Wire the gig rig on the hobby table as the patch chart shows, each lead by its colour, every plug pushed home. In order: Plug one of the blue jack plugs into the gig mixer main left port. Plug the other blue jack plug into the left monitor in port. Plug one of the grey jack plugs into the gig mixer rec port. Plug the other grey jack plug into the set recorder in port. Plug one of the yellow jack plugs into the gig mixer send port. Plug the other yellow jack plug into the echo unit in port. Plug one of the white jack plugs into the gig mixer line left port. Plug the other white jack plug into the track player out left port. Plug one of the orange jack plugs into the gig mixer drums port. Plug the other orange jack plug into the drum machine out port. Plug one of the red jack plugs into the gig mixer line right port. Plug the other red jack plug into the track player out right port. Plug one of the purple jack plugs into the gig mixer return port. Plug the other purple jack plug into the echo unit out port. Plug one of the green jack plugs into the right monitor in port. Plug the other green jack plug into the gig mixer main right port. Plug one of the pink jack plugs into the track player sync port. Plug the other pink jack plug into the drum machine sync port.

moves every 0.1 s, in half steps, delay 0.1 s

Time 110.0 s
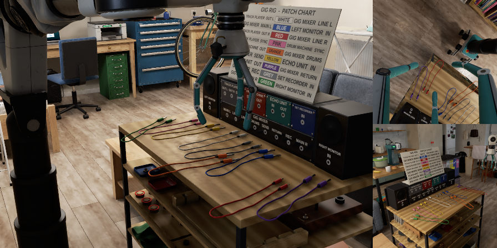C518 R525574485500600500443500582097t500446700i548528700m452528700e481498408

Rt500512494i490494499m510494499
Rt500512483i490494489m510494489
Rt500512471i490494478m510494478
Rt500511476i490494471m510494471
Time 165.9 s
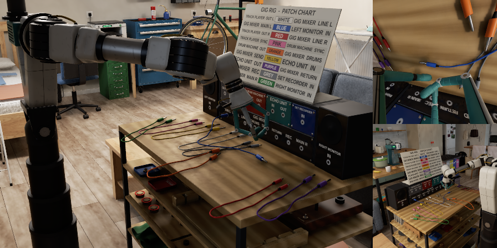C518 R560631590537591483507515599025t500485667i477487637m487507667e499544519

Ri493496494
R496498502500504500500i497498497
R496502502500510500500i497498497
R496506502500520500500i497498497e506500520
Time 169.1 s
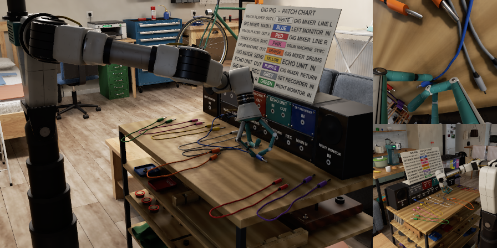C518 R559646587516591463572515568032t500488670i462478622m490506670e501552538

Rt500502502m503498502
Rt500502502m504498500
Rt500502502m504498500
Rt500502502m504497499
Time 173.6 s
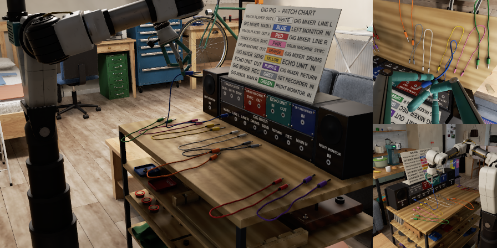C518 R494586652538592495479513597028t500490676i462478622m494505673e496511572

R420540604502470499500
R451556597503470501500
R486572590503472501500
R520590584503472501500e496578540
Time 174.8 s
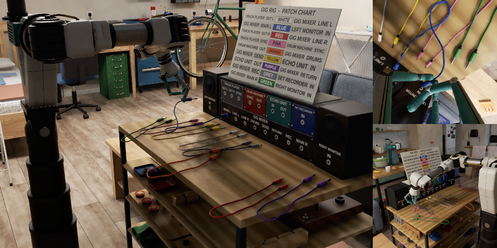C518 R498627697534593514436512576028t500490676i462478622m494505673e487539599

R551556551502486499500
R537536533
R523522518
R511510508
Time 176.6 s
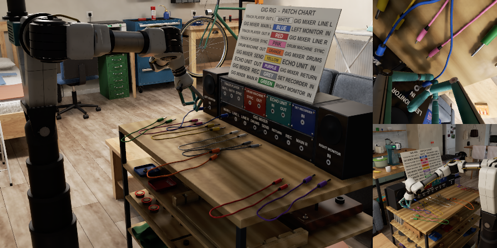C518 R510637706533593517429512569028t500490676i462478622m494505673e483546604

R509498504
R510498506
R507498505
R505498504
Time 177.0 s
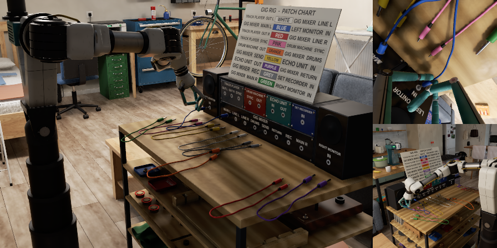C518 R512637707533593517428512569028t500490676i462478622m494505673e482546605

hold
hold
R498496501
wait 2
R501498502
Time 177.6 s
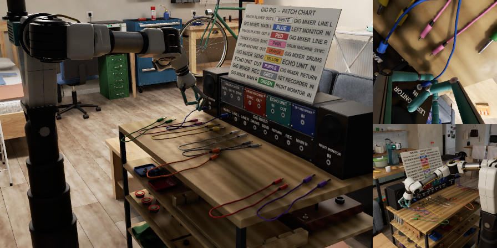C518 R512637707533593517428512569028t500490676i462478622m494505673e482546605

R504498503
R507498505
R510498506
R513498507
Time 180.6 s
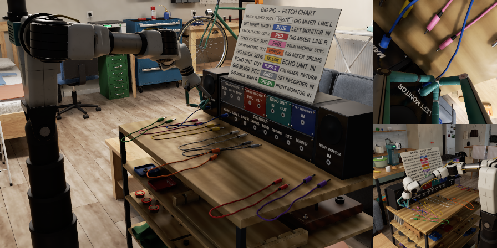C518 R517637709533593517428512569003t500490665i497499659m491506666e479548608

R495492498t500494498i521511511m493502498
R494492496t500497503m498501502e501492497
R488488495i505503502e504488495
R478480489t500500503m501500502e512480487
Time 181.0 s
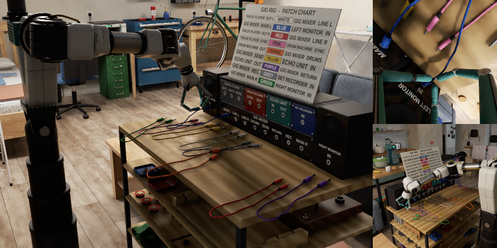C518 R516636709533593517428512569016t500485666i512507667m487507666e480546607

R467472483
R459462472
R450460456
R448468432
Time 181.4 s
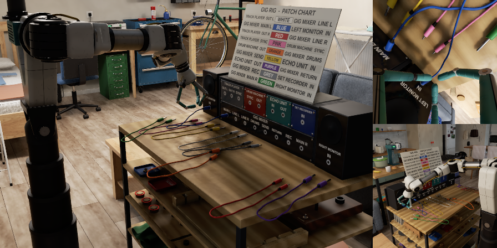C518 R510632705533593518429512569016t500485668i512507667m487507667e484542602

R452478410498502501500
R458490391498504501500e553474410
R468494380498504501500
R487498374497504504500
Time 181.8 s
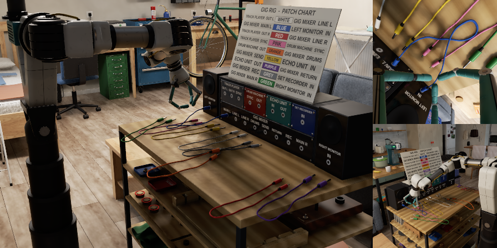C518 R504629689534593517430513570016t500485668i512507667m487507667e493537589

R509500372497504504500
R532500374497506504500
R549500376496506502500e533488384
R559498378496506502500e527486385
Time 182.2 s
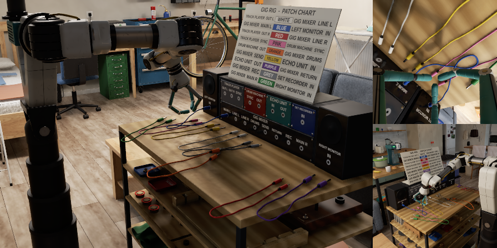C518 R509630666533593515431512572016t500485668i512507667m487507667e500536570

R562498379e521488384
R563500378496504502500e515490384
R562500376496504502500e510490383
R563498378498506501500e504490384
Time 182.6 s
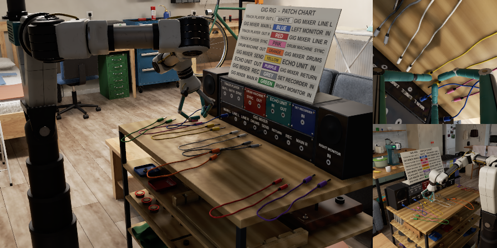C518 R518630648532594514433512573016t500485668i512507667m487507667e503534551

R562500376498506501500e497490380
R566500379
R568500382498504501500
R579500395496504502500
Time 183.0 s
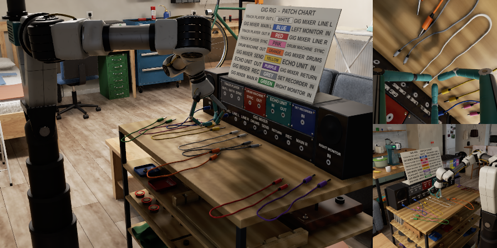C518 R530630628532594512435512575016t500485668i512507667m487507667e502533532

R589502410496506502500
R600502427
R602504441498504501500
R587502455e496498484
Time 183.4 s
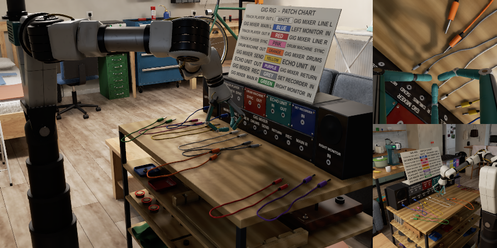C518 R547631614531595510437513576016t500485668i512507667m487507667e501533523

R565502469
R537498484499502498500
hold
hold
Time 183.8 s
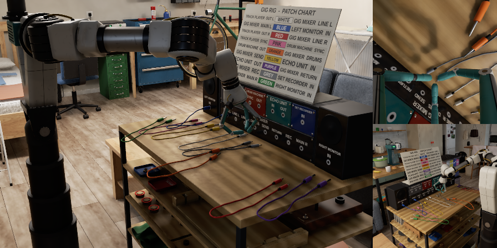C518 R554631611531595509437513577016t500485668i512507667m487507667e501532522

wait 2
Ri494496503
Ri488493493
Ri488493492
Ri488493491
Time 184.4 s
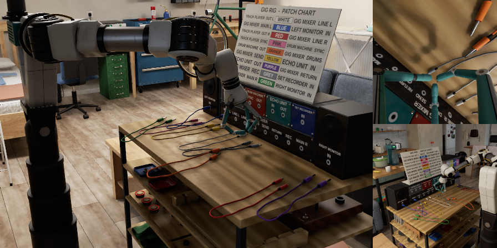C518 R554631611531595509437513577008t500485668i502501662m487507667e501532522

R498498501i489494490
Ri489494490
Ri490494489
Ri491495489
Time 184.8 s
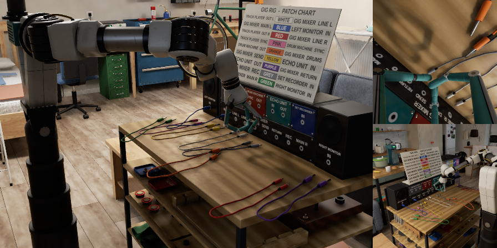C518 R554631611531595509437513577014t500485668i490494652m487507667e501532522

Ri491495489
Ri492496491
Ri493496493
Ri493496494
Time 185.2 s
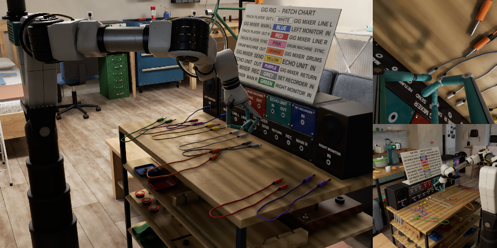C518 R554631611531595509437513577023t500485668i479488639m487507667e501532522

Ri493496494
Ri493496494
R496506502i497498497
R498524501i497498497
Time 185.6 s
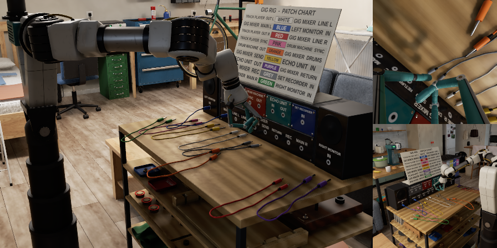C518 R554632611531595509437513577030t500485668i470483631m487507667e501532522

R498544501i497498497
R501560502
R501562502i497498497
R501554502i497498497
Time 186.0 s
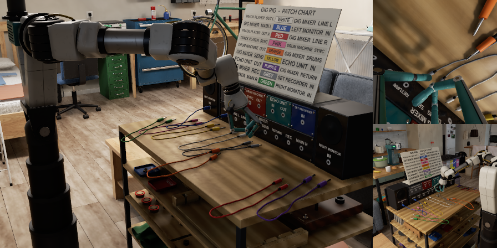C518 R554639611531595509437513577032t500485668i467481628m487507667e501537524

R503540501i497499497
R504524503i497499496
R501514502i497499496
hold
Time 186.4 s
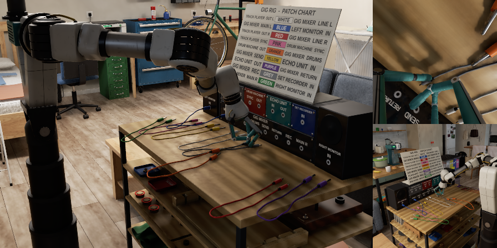C518 R555646611531595509437513577035t500485668i463479624m487507667e501540526

R498500501i499499499
hold
hold
hold
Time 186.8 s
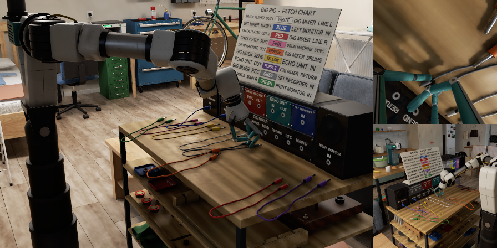C518 R556646611531595509437513577036t500485668i462478622m487507667e501540526

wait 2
Rt500502502m503499502
hold
Rt500502502
Rt500502502m503498502
Rt500502502
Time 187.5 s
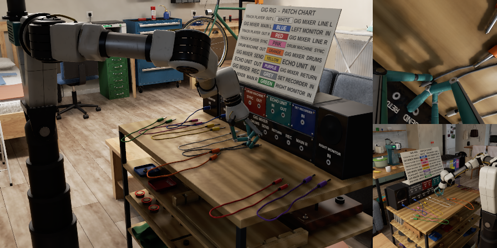C518 R556646611531595509437513577033t500488670i462478622m490506669e501540526

Rt500502502m503498502
Rt500502502m504498500
Rt500502502m504497499
Rt500502502m504497499
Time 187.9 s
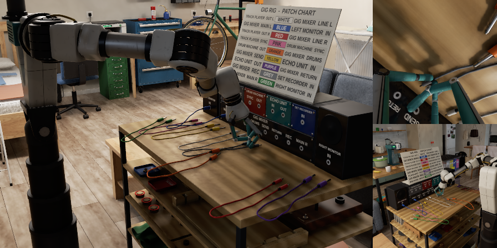C518 R556646611531594509437513577029t500489672i462478622m493504672e501540526

Rt500502502m504497498
hold
Rt500502501
Rm503496498
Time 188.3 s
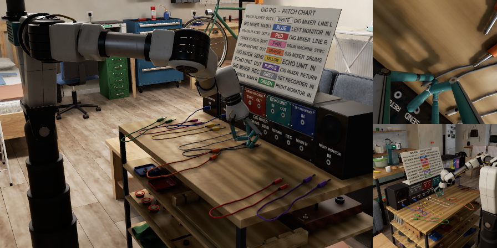C518 R556645611532594509437513577028t500490673i462478622m495505672e501540526

Rm502496498
hold
hold
R497502504
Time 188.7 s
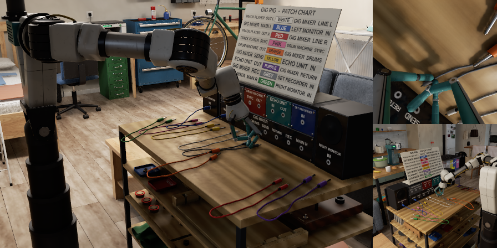C518 R556645611532594509437513577028t500490673i462478622m495505672e501540526

R496496502
R495488503t500502500e500490496
R494470501e499480494
R487446497500498500500m501496498
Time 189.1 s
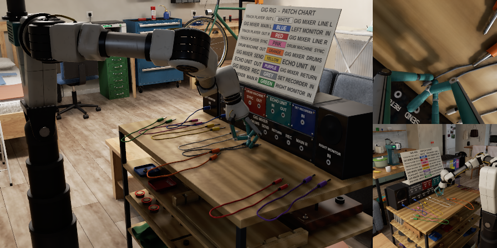C518 R555644611531595509437513577028t500490674i462478622m495505672e501539526

R482422491500496500500
R478404487502494499500
R484402472502492499500
R498418452502488499500
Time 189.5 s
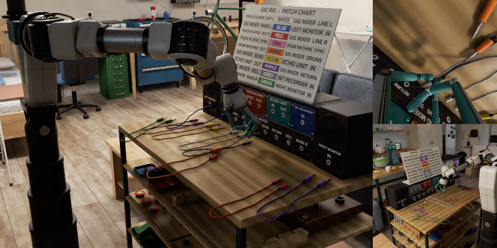C518 R553629608531594511435513575028t500490674i462478622m494504672e500532519

R519452427501488502500
R544490410501488502500e473494430
R564522409502488499500e481506449
R575546428502488499500
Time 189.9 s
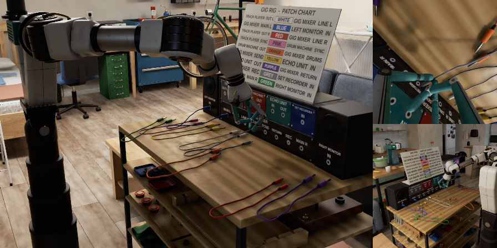C518 R560628595530594514430512570028t500490674i462478622m494504672e496530508

R576556455502490499500
R569552485500492500500
R557538502
R539522511499498498500
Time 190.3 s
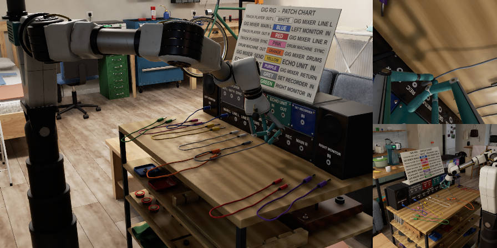C518 R572636592529594516426511567028t500490674i462478622m494504672e497534511

R523510511
R510502506
hold
hold
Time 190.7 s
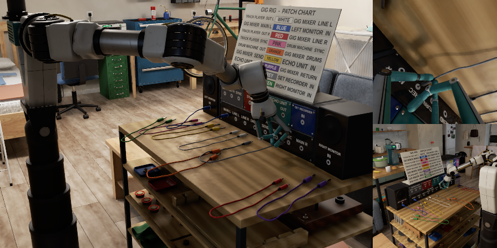C518 R574637593530594516427512567028t500490674i462478622m494504672e498535514

hold
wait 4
R501498502498496501500
R504500503496492505500
R509500504492490506500
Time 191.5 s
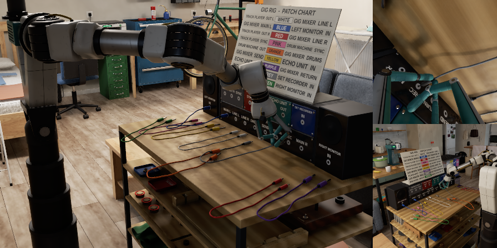C518 R574637593529594516425512565028t500490674i462478622m494504672e498535515

R512500505491490509500
R510498506494492505500
R508498507
R505498504498498501500
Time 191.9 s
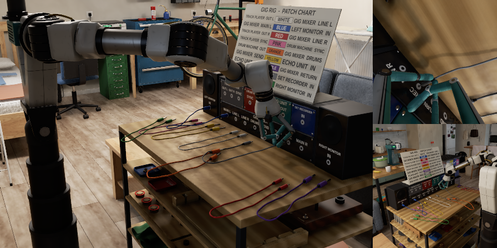C518 R576638593525596514422511562028t500490674i462478622m494504672e500535520

R505496504
R505496504
R505496504
hold
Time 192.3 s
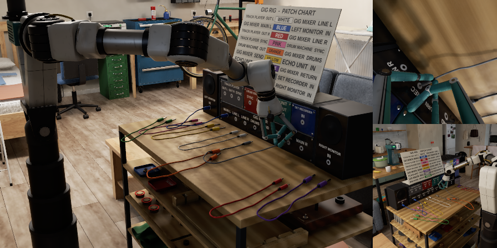C518 R577638594524596513422511561028t500490674i462478622m494505672e500535521

R502496504
hold
hold
hold
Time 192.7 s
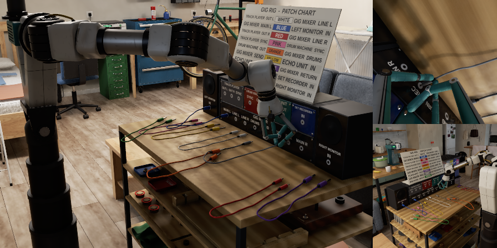C518 R577638594524596513422511561028t500490674i462478622m494505672e500535521

R500496500504500491500
R500496500508498480500
R499496498514498470500
R497498499518498464500e478518435
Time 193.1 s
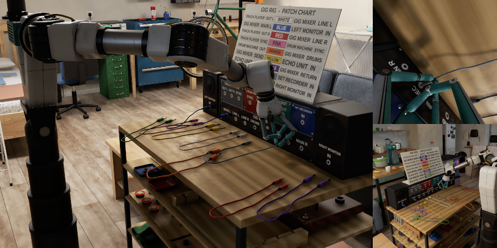C518 R578638594532593516423516561028t500491674i462478622m495505672e499536516

R497498499520498460500
R496498502522496460500
R495498503522496460500
R495498503522496460500m500495499
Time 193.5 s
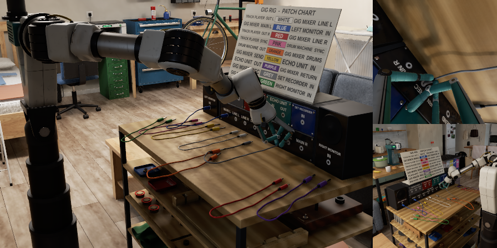C518 R579637594549584525426525562028t500490674i462478622m495506672e495541506

R496498505522498460500
R497498504524498459500
R497498504523498457500
R496500502524498459500
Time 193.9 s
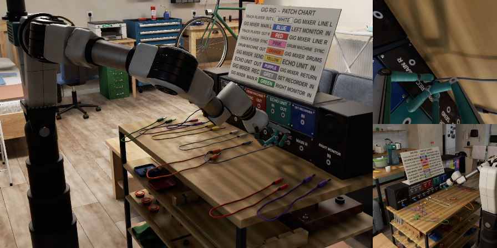C518 R580636595565567534432533565028t500490674i462478622m495506672e489552498

R498500501521498462500
R498500501518498469500
R498498501511498478500
R498498501507500487500
